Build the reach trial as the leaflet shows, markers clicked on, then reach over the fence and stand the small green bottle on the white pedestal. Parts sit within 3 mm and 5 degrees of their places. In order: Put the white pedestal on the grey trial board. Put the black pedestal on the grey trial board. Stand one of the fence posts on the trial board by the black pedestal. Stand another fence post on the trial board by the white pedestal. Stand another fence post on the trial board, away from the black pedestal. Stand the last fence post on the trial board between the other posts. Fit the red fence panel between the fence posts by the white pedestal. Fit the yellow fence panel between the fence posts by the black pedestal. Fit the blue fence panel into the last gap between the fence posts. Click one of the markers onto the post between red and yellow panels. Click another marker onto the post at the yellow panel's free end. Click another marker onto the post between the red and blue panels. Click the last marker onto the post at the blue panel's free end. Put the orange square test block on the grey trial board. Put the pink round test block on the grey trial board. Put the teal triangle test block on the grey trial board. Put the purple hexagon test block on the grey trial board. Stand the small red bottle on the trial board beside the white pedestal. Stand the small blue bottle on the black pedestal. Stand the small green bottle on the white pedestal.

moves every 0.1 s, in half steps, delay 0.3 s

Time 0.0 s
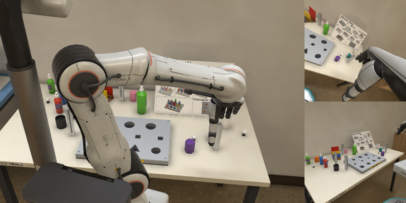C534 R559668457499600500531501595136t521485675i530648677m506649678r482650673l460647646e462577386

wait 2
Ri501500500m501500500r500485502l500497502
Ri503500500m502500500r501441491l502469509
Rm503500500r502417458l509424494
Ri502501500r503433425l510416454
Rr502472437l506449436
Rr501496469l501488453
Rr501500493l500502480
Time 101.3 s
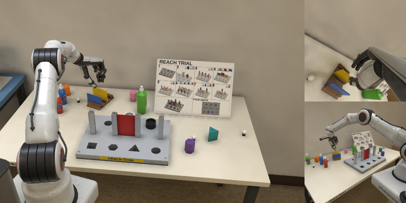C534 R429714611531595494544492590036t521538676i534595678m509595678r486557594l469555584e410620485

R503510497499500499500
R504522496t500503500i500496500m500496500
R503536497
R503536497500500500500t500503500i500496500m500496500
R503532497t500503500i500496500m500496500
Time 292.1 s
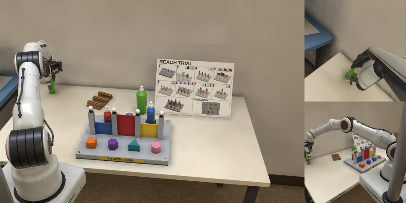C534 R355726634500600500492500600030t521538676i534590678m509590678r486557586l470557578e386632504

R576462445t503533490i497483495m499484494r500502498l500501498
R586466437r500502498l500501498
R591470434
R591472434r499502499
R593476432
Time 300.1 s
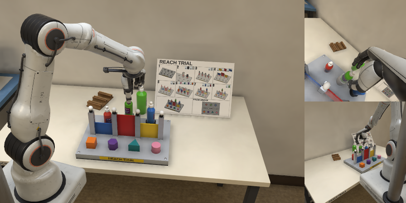C534 R476693547498600500493500600059t521526677i534607678m509607678r486557593l470555584e425579445

R473462452
R462464428500500497500
R453472412
R448478408
R453484418497498500500
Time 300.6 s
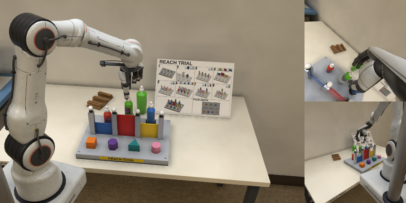C534 R473685542498600501493499600059t521526677i534607678m509607678r486557593l470555584e420576438

R464488433
R472492451
R480494466
R489496477
R493498483
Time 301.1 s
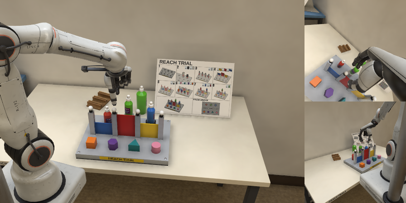C534 R461679521501600502493498600059t521526677i534607678m509607678r486557593l470555584e402574419

R494500489
hold
hold
hold
hold
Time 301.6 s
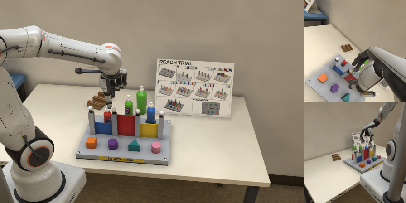C534 R458678514500600501493499600059t521526677i534607678m509607678r486557593l470555584e397575414

R500498500
hold
hold
hold
hold
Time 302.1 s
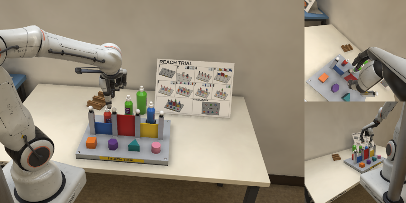C534 R457678514500600500493500600059t521526677i534607678m509607678r486557593l470555584e397575414

hold
R501500499
hold
hold
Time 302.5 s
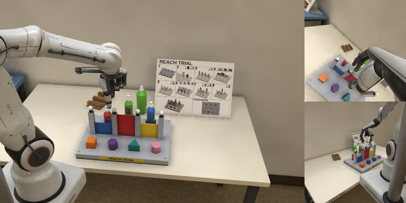C534 R457678514500600500493500600059t521526677i534607678m509607678r486557593l470555584e397575414

R500500500
hold
hold
hold
hold
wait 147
done
